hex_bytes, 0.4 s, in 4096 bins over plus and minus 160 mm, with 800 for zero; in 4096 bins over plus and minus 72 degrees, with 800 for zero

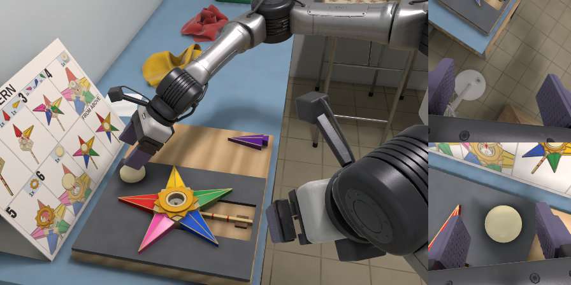R -180 598 707, -63 75 -18, -28 0 96, 75. L 118 364 315, -12 82 56, 98 0 22, 94. Base. Camera 713, 0 63 77, 100 0 0

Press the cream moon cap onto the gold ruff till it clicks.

7727F89618008008004A4800800800800800800000800800800
